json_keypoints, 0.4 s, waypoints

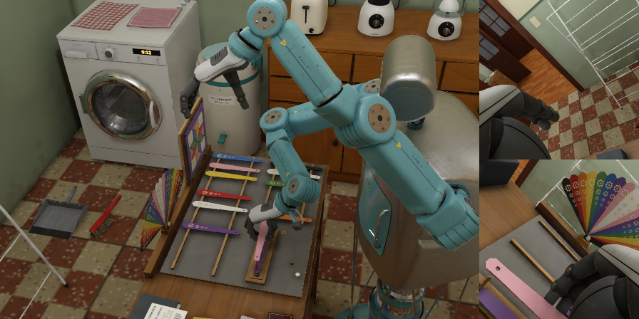R 428 -64 102, 2 -4 -100, 94 -33 4, 18, tips 15 30 125, 24 63 125, 6 64 125. L 534 51 636, 0 0 -100, -100 0 0, 96, tips 15 12 123, 21 -106 124, 4 -106 125. Base. Camera 574 944 1225, -7 -77 -63, -99 12 -4
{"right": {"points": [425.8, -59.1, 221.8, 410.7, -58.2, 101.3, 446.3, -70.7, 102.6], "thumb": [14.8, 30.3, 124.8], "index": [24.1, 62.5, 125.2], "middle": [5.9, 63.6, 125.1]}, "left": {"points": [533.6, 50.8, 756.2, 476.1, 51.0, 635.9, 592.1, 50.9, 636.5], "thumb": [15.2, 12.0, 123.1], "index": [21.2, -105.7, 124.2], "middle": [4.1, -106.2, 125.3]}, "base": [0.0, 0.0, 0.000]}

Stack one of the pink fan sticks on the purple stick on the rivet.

{"right": {"points": [425.8, -59.5, 215.8, 417.8, -60.9, 95.6, 439.2, -68.7, 96.4], "thumb": [13.8, 36.3, 122.8], "index": [23.2, 60.4, 124.7], "middle": [5.8, 60.9, 124.3]}, "base": [-0.1, 0.0, 0.000]}
